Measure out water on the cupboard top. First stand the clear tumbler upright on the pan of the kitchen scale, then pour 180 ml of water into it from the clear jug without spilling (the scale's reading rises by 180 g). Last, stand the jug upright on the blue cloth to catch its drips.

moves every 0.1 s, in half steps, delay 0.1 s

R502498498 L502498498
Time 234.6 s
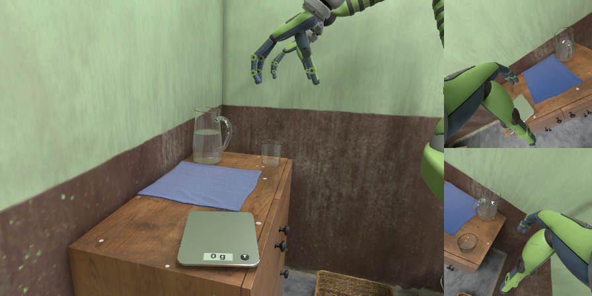C517 R573524574500600500405500530118t515472641i523610644m506610644e682437537 L542517446500600500595500470118t515527641i523390644m506390644e626433367

R489500494500498500500
R466504489500494500500
R436510481500488500500
R413516473500484500500
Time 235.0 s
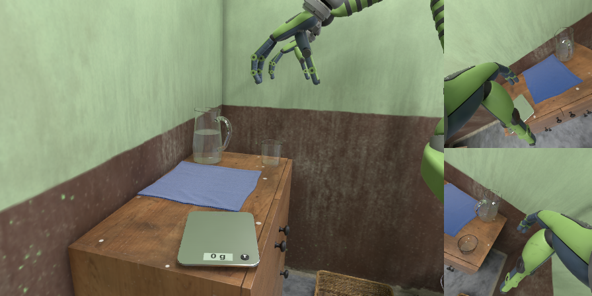C517 R571524574500600500404500529118t515472641i523610644m506610644e681437538 L542517446500600500595500470118t515527641i523390644m506390644e626433368

R396520467500480500500
R389520464500480502500
R385522465500480502500
R385520463500480502500
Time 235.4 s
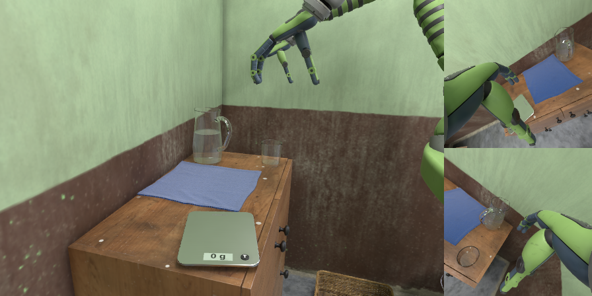C517 R551528568501600500401501517118t515472641i523610644m506610644e666442542 L542517446500600500595500470118t515527641i523390644m506390644e626433367

R383522463500478502500
R383520463500478502500
R383522465500478502500
R385520465500480502500
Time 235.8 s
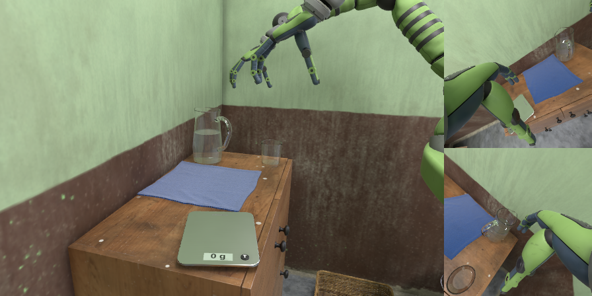C517 R529532562501600500400501503118t515472641i523610644m506610644e648452545 L542517446500600500595500470118t515527641i523390644m506390644e626433367

R385522465500480502500
R385522463500480502500
R390526466500480502500
R396526469500480502500
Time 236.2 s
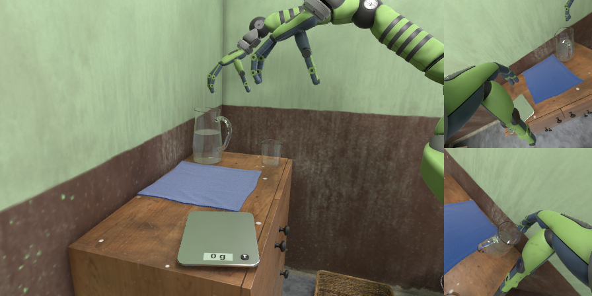C517 R508536556500600499400500491118t515472641i523610644m506610644e629467545 L542517446500600500595500470118t515527641i523390644m506390644e626433367

R411524475502482502500
R428522481502486502500
R451516485500490502500
R474510492
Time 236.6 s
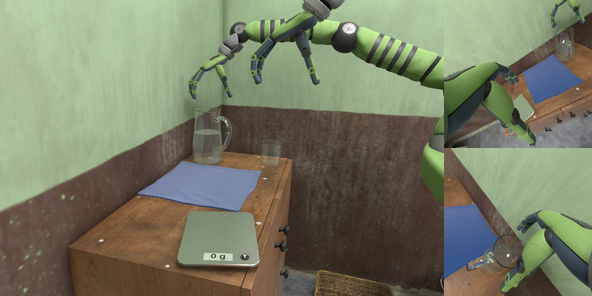C517 R494541552500600500402500481118t515472641i523610644m506610644e610488538 L542517446500600500595500470118t515527641i523390644m506390644e626432367

hold
hold
hold
hold
hold
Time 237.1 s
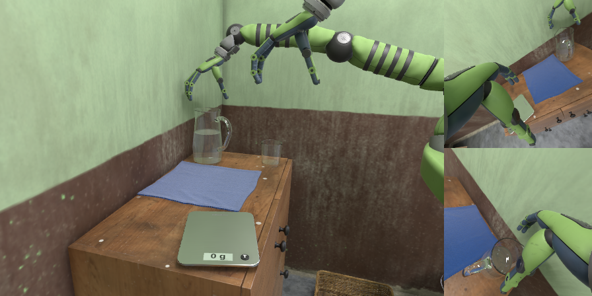C517 R490542551500600500402500479118t515472641i523610644m506610644e605496535 L542517446500600500595500470118t515527641i523390644m506390644e626432367

hold
R506496499
hold
R506496499
hold
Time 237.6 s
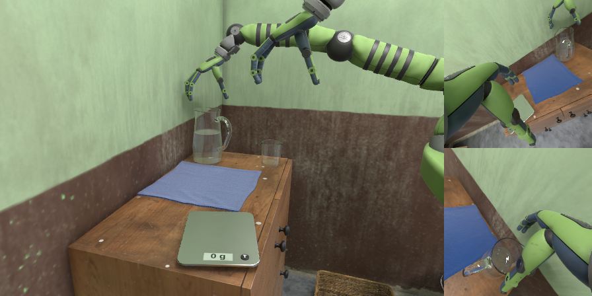C517 R490542551500600500402500479118t515472641i523610644m506610644e606495535 L542517446500600500595500470118t515527641i523390644m506390644e626432367

hold
R506516499
R506536499
R506554501
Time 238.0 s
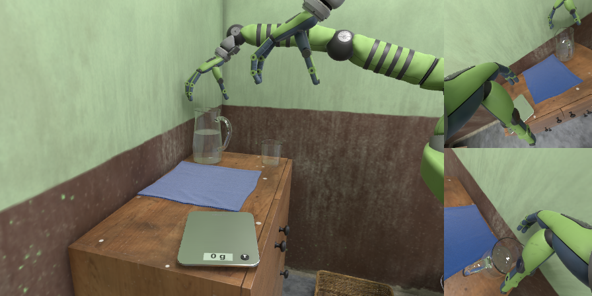C517 R490542551500600500402500479118t515472641i523610644m506610644e606495535 L542517446500600500595500470118t515527641i523390644m506390644e626432367

R504562499
R504558499
R504552499
R504542499
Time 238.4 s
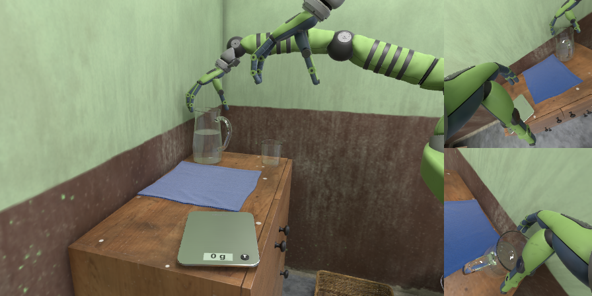C517 R491554551500600500402500479118t515472641i523610644m506610644e608495539 L542517446500600500595500470118t515527641i523390644m506390644e626433367

R504534499
R504520499
R502508498
hold
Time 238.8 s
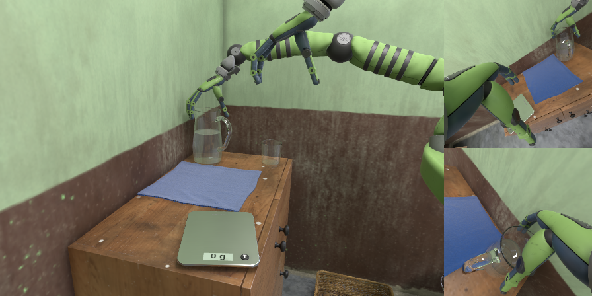C517 R491560551500600500402500479118t515472641i523610644m506610644e608496540 L542517446500600500595500470118t515527641i523390644m506390644e626432367

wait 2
Rt500503501i500497500m500497500
Rt500508502i500492500m500492500
Rt500511502i500488500m500488500
Rt500510503i500488500m500488500
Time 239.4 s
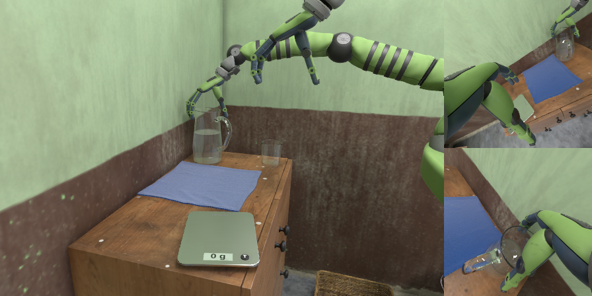C517 R491560551500600500402500479116t515476642i523607644m506607644e608496540 L542517446500600500595500470118t515527641i523390644m506390644e626432367

Rt500510501i500488500m500494500
Rt500510500i500502500m500502500
R506498501t500505501i500499500m500499500
Rt500507503i499490501m500494500
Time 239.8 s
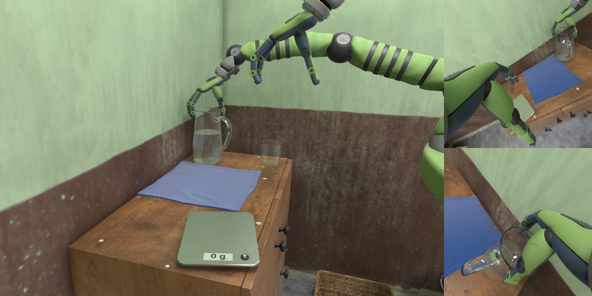C517 R490560551500600500402500479096t515489644i523598644m506601644e608496540 L542517446500600500595500470118t515527641i523390644m506390644e626432367

Rt500519503i499478500m500488499
Rt501533501i498471498m500484499
Ri498473498
Rt501532500i498470498m500482499
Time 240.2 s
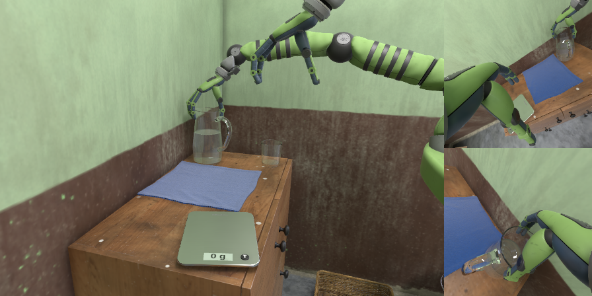C517 R491560551499600500402499479091t515493645i523598644m506601644e608496540 L542517446500600500595500470118t515527641i523390644m506390644e626432367

Rt501531500
hold
hold
R504498499502508498500
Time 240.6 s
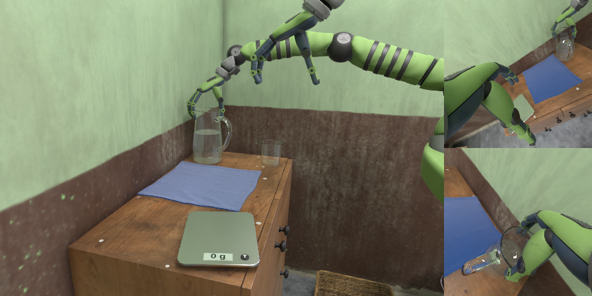C517 R491560551499600499402499479090t515493645i523598644m506600644e608496540 L542517446500600500595500470118t515527641i523390644m506390644e626432367

R504498499502518498500
R504498499502528498500
R504498499502538498500
R504498499502544498500t505532500
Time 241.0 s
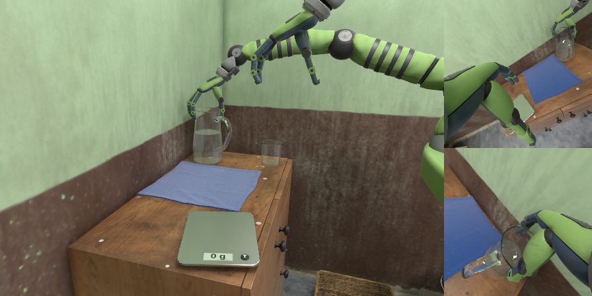C517 R491560551499600499401499487091t512493645i525597644m507600644e609493540 L542517446500600500595500470118t515527641i523390644m506390644e626432367

R504498499502546498500
R504498499502546498500
R502498500501546496500t505530500
R504498499499548496500
